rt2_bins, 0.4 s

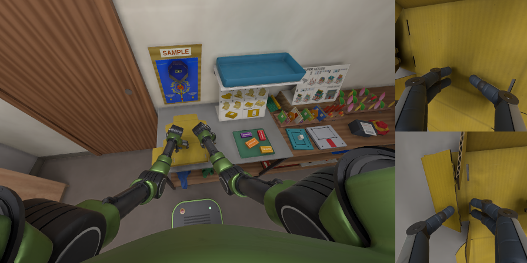R 538 -127 832, 0 5 -100, -3 100 5, 29, tips 0 -21 144, 12 26 146, -12 26 146. L 553 56 806, 3 -40 -92, -2 92 -40, 32, tips 0 23 143, 12 -25 147, -12 -25 147. Base. Head -6 57. Camera 98 -8 1726, 54 -5 -84, -10 -99 0

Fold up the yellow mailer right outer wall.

0 129 102 111 118 127 128 188 128 125 128 128 128 128 128 128 128 128 128 128 128 128 128 121 128 128 128 128 128 128 128 128 128 128 128 128 128 128
